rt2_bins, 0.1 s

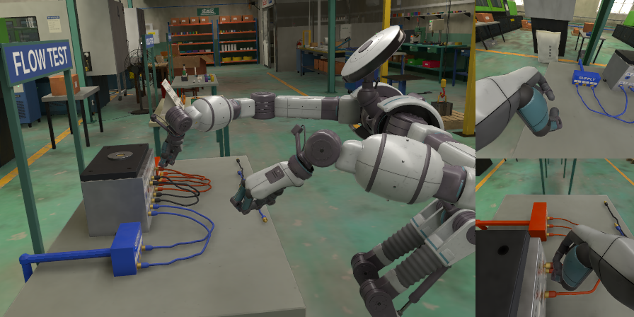R 972 -136 125, 46 19 -87, -14 -95 -28, 0, tips 22 51 132, 28 64 135, 9 56 80. L 568 546 222, 29 -48 -82, -85 -53 1, 9, tips 24 -37 133, 26 -80 135, 8 -54 93. Base. Camera 516 1609 667, 8 -96 -28, -100 -6 -5

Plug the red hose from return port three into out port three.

0 128 128 128 128 128 128 255 128 128 128 128 128 128 128 128 128 128 128 128 128 128 128 235 128 128 128 128 128 128 128 128 128 128 128 128
